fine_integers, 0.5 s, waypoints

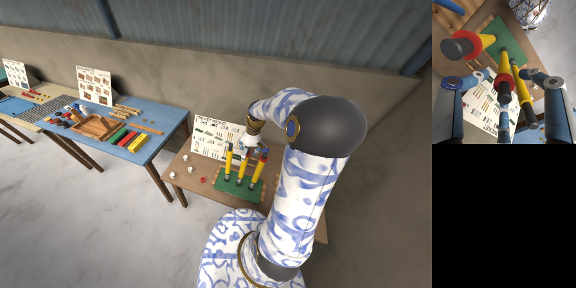R 463 10 353, 0 0 -100, -4 100 0, 59, tips 0 -37 147, 32 19 146, -33 19 147. Base. Camera 19 153 918, 66 2 -75, 2 -100 0
46270,1001,35319,598,-31404,-25,5901,0,-3734,14666,3217,1892,14603,-3280,1891,14653,0,0,0

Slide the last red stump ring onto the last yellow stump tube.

46307,1419,41465,666,-31420,-22,6097,0,-3766,14629,3342,1905,14703,-3355,1938,14620,6,8,2
